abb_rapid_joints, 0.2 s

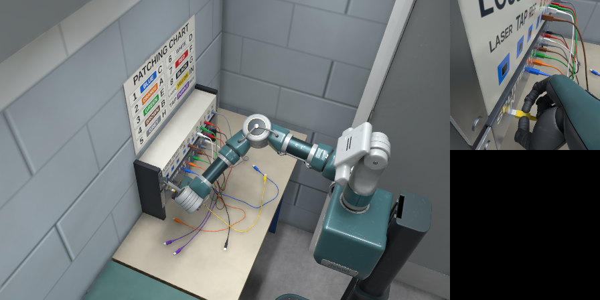R joints 95 9 -120 79 -117 95 -5, 646 -60 103, 51 -5 -86, -1 -100 5, 0, tips 18 36 106, 20 56 109, 6 45 63, -10 43 56, -22 42 51. Torso joints 678. Base. Camera 146 774 1345, 25 -65 -72, -92 -39 4
MoveAbsJ [95.3,8.7,-119.6,79.1,-117.4,94.7,-5.3], vmax, fine, tool0;
g_MoveTo 0.0;
Set_thumb [18.1,36.0,105.8];
Set_index [20.2,56.2,108.5];
Set_middle [6.2,45.0,62.7];
Set_ring [-10.2,43.4,55.5];
Set_little [-22.0,41.6,50.6];
Set_torso [678.2];
Set_base [0.0,0.0,0.0];

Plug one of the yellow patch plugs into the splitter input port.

MoveAbsJ [95.4,8.3,-119.4,78.6,-117.2,94.8,-5.6], vmax, fine, tool0;
g_MoveTo 0.1;
Set_thumb [20.1,50.0,97.8];
Set_index [21.2,42.2,99.5];
Set_middle [6.3,44.8,63.1];
Set_ring [-10.7,43.2,56.0];
Set_little [-21.3,40.8,51.4];
Set_base [0.2,0.0,0.0];
